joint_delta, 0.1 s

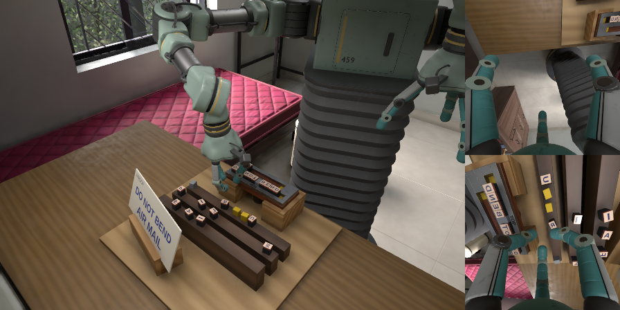R joints 97 52 -111 101 -105 85 -94, 474 -280 135, -9 12 -99, 42 -90 -15, 27, tips 0 -19 147, 20 11 147, -20 11 147. L joints 115 29 -97 102 -104 111 -54, 463 110 344, 0 0 -100, 0 -100 0, 142, tips 0 82 147, 71 -41 147, -71 -41 147. Torso joints 404. Base. Camera 1075 -83 659, -78 -24 -58, -30 95 0

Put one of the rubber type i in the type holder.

R480459524372505496613499t500500500i500500500m500500500 L500500500501500500500500 B500500500
